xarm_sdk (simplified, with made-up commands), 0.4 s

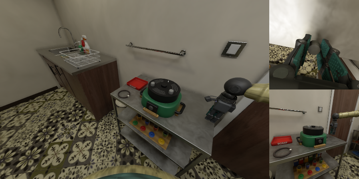R 546 -415 56, 0 1 -100, 82 -57 0, 26. Camera 136 12 529, 79 11 -60, 14 -99 0
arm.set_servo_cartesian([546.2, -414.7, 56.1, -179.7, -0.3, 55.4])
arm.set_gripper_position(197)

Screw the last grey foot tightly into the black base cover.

arm.set_servo_cartesian([563.6, -395.8, 161.3, -180.1, -0.1, 93.3])
arm.set_gripper_position(0)
